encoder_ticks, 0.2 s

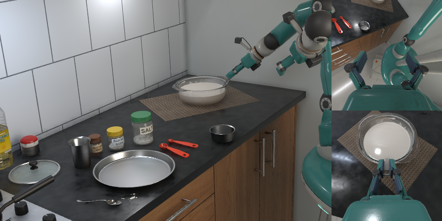R joints 66 -6 117 68 23 83, 323 -623 128, 65 -40 -64, -52 -85 0, 13. L joints -15 -6 97 34 86 120, 314 65 345, -10 -80 -59, -95 -11 30, 96. Torso joints 495. Camera 826 1309 707, -10 -93 -34, -99 13 -6
2804,1980,3379,2818,2306,2991,13,1872,1981,3155,2431,3025,3410,96,495

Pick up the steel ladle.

2803,1979,3377,2810,2307,2992,0,1872,1981,3155,2431,3025,3410,96,495
